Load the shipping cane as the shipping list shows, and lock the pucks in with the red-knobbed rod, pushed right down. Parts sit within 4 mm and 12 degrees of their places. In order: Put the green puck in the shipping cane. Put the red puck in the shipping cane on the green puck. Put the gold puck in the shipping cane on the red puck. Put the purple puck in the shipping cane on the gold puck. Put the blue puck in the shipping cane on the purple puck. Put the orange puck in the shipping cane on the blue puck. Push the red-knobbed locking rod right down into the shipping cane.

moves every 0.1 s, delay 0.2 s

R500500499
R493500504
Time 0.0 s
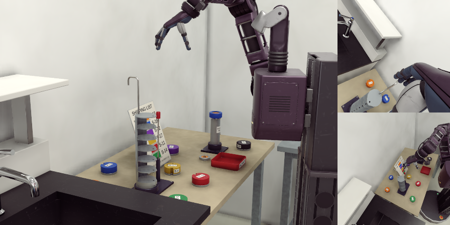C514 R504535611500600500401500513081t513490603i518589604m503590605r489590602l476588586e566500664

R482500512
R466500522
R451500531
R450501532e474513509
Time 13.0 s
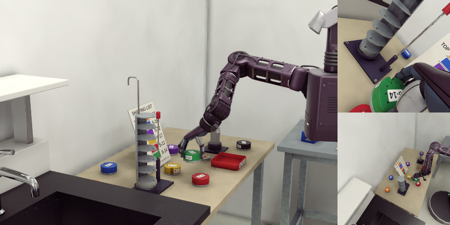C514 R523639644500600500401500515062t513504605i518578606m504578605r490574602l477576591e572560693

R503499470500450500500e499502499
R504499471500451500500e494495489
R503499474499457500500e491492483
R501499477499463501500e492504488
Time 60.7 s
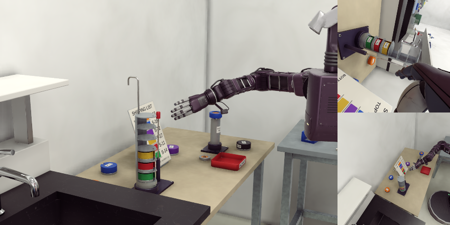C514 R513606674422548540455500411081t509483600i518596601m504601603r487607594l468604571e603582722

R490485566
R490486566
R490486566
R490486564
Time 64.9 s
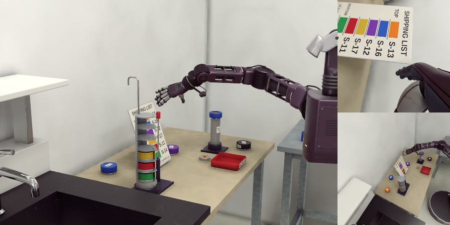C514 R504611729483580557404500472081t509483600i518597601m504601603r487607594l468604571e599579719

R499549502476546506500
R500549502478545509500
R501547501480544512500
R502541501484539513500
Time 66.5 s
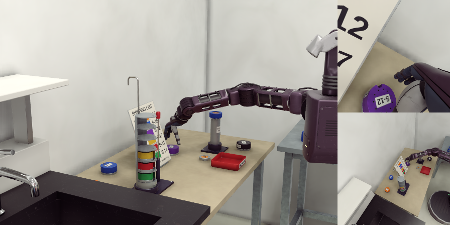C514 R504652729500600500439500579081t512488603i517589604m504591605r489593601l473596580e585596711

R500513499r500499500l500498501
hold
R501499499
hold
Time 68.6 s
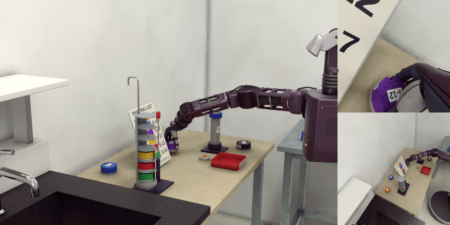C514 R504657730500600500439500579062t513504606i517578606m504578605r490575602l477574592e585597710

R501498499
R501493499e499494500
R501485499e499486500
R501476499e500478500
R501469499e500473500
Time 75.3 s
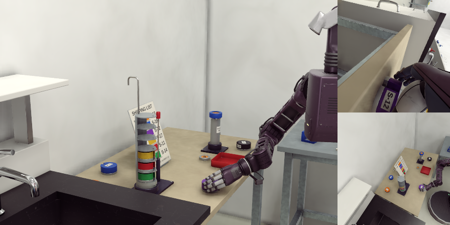C514 R542663630423549542451500413081t512489603i518589604m503590605r490590602l477588586e608633694

hold
R499500499
R499501499
hold
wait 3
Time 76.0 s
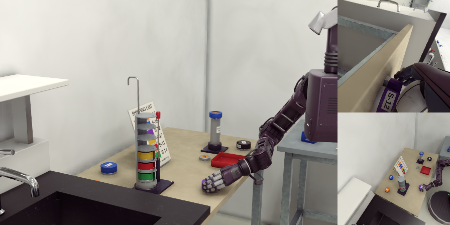C514 R542663630423548542451500413081t512489603i518589604m503590605r490590602l477588586e608633694

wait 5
Rt500502500i500499500m500498500r500499500l500499501
Rt500516501i500484501m500488500r500488500l500491505
Rt500516501m500488500
Rt500514500i500486500m500488500r500489500l500492504
Rt500501500i500499500m500498500r500493500l500493502
Rt500510501i500496501l500496501
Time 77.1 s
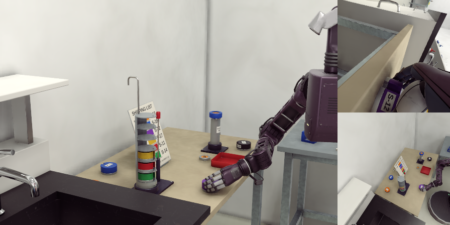C514 R541663630423548542451500413064t513501604i518577605m503579605r490579602l477580590e608633694

Rt501519500i499491501m500498500
Rt501525498i499487500m500495500
Rt501523498i499486500m500494500
Rt501523498i500484500m501492500r500498500l500499500
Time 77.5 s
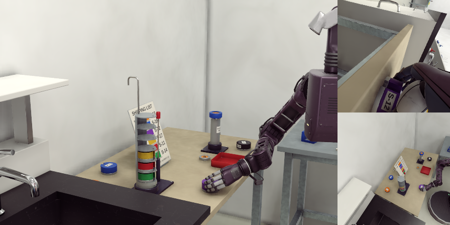C514 R542663630423548542451500413062t513504605i518578605m503579605r490574602l477575591e608633694

Rt501522498i500483500
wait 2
Rr500508500l501501500
Ri499486500r500509499l500508497
Rr499509499l499508497
Rr499509499l497507497
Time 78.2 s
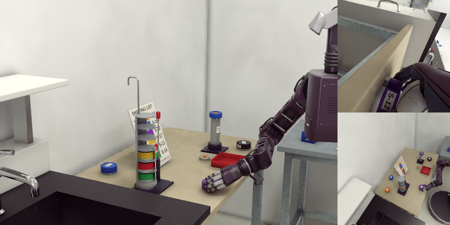C514 R542663630423548542451500413061t513504605i518578605m504579605r490576603l477575591e608633694

Rr499509498l496507497
Rr499509498l497507497
Rr500509497l498507496
Rr500509497l499504497
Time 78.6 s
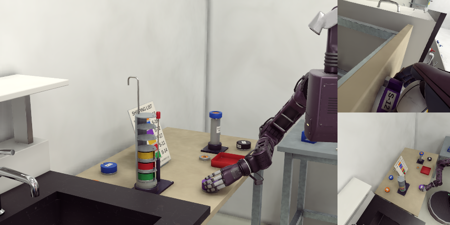C514 R542663630423548542451500413061t513504605i518578605m504579605r489587601l474585587e608633694

Rr500508497l499503498
Rl499503498
hold
hold
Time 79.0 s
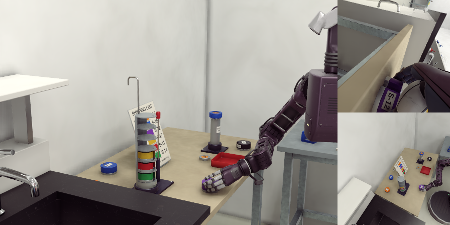C514 R542663630423548542451500413061t513505605i518578605m504579605r488597598l473589585e608633694

hold
R496489498r499504499l498505496
R490476495
R478461489500499500500r500504499
R468453483r500504499l498504496e461484488
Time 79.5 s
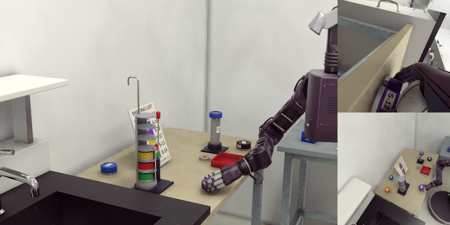C514 R541661629423549542451500413061t513505605i518578605m504579605r488601596l472594582e608633694

R459449478t500522498r500504499l498504496e453479482
R455449477501499500500r500503499l499504496
R453449476500498500500
R453448477500498500500
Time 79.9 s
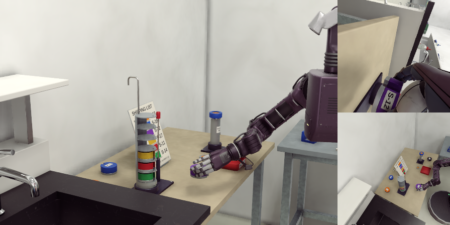C514 R528644623423549542452500412061t513504605i518578605m504579605r488606595l470598578e595628690

R454452479
R457458483500499500500
R464471491
R471482499
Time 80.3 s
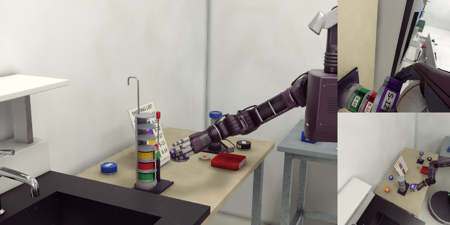C514 R510626615423549540454501411061t513505605i518578605m504579605r488607595l470600576e579617680

R484493503
hold
hold
hold
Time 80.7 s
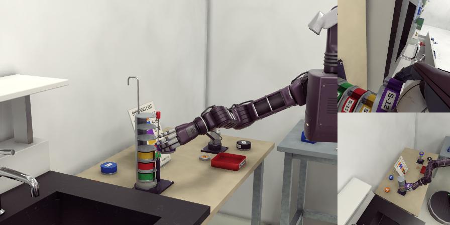C514 R500620615423549540454500411061t513504605i518578605m504579605r488607595l470600576e573611676

hold
hold
hold
R502499499
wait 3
R495498502501501501500
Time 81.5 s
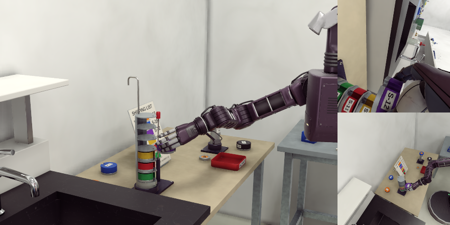C514 R501620615422549540454500411061t513504605i518578605m504579605r488607595l470600576e573611677

R489498506
R482498510
R480499511
R479498511
R479498510
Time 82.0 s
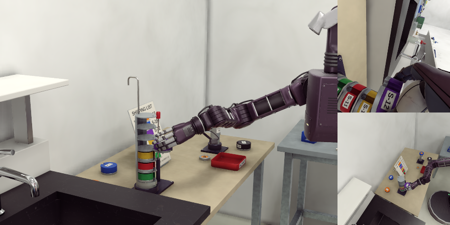C514 R497620617422548541454501411061t513504605i518578605m504579605r488607595l470600576e573610677

R480498509
R482499508
R486499507
R489499505
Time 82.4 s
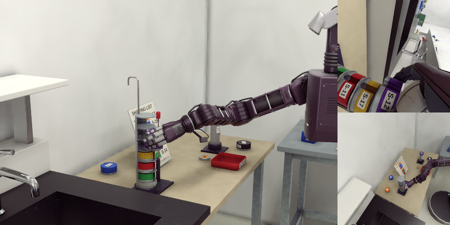C514 R488620622423548541454501411061t513505605i518578605m504579605r488607595l470600576e571607677

R492500504
R494500502
R497500502
R499499500
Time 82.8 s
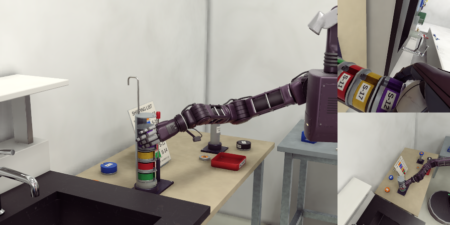C514 R483620624422548541454501411061t513505605i518578605m504579605r488607595l470600576e570606677

hold
hold
Rt498505501i500502501m500507500l498504495
Rt495485498i501512498m500516498
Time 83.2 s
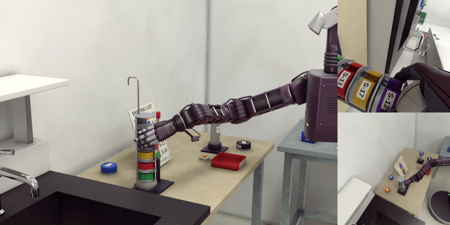C514 R482620625422548541454501411061t513504605i518578605m504579605r488607595l470600576e570605677

Rt494482496i501517495m500517497
Rt495480494i501517494m500517496l499504495
Rt498484493m500509498
Rt500494497i500503499m500505500
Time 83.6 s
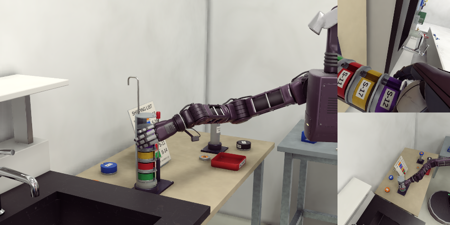C514 R482620625422548541454500411081t509494604i519588604m504592604r488607595l469602574e570605677

Rt501499500i499501500l499500499
hold
hold
Rl499502498
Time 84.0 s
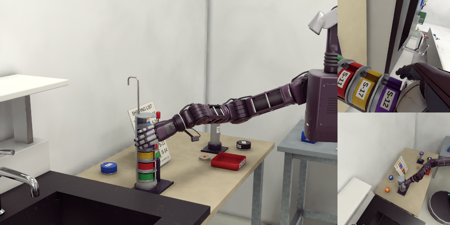C514 R482620625422548541454501411081t508482600i519598600m504601603r488607595l468604571e570605677

hold
hold
R511499494l501499501e501501502
R521499489e503504503
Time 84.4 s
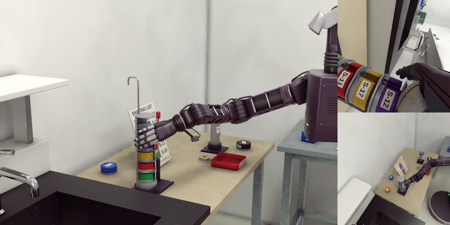C514 R482620625422548541454501411081t508483600i519598600m504601603r488607595l467605570e570605677

R533496485e505507505
R540490486e505506506
R543475496
R541460509
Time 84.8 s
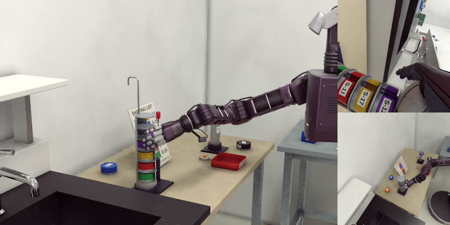C514 R490619621422548541454500411081t508483600i519598600m504601603r488607595l468603572e571607678

R534450523500501500500
R524448533
R510452543
R498456550
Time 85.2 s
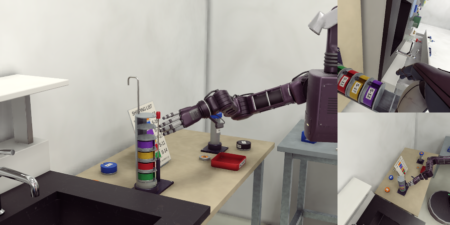C514 R503607624422548541454500411081t508483600i519598600m504601603r488607595l468603572e573604685

R486463555
R478467556
R474472556
R473473555
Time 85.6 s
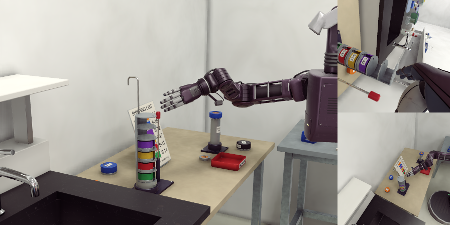C514 R504591642423548541453501412081t508483600i519598600m504601603r488607595l468603572e577594698

R474475553
R476476549
R481481539
R487486527
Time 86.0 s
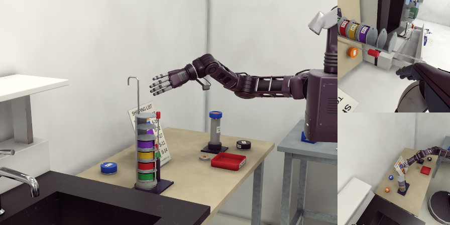C514 R493580666423548541453500412081t508483600i519598600m504601603r488607595l468603572e582586706

R494492513
R498497504
hold
hold
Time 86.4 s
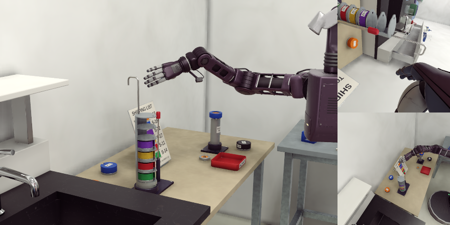C514 R488575676423548541453500412081t508483600i519598600m504601603r488607595l468603572e583582708

hold
hold
hold
R501499498
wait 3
B502498502
B509491509
B519480519
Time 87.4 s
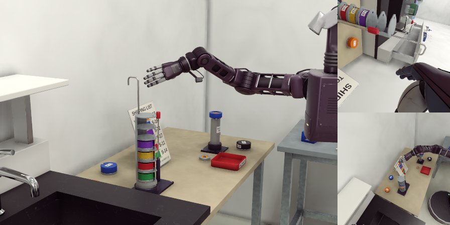C514 R488576675423548541453500412081t508483600i519598600m504601603r488607595l468603572e582582707

B529470529
B537463536
B543458541
B546455544
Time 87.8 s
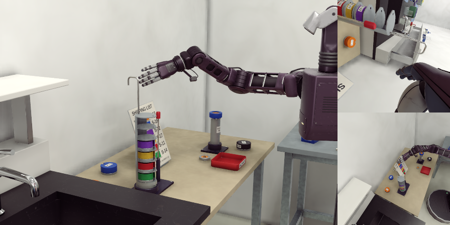C514 R480575675421548538457500410081t508483600i519598600m504601603r488607595l468603572e572582712

B546455544
B542459540
B535465534
B527472527
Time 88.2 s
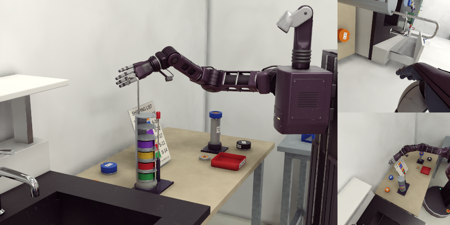C514 R456576674417548528469500405081t508483600i519598600m504601603r488607595l468603572e544582722

B518482518
hold
hold
hold
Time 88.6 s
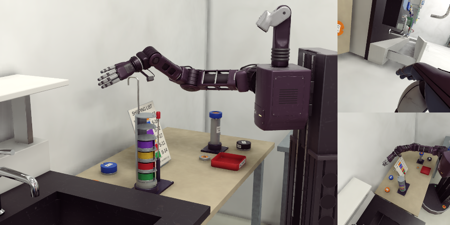C514 R442576672415548521476500403081t508483600i519598600m504601603r488607595l468603572e525582726

hold
hold
hold
hold
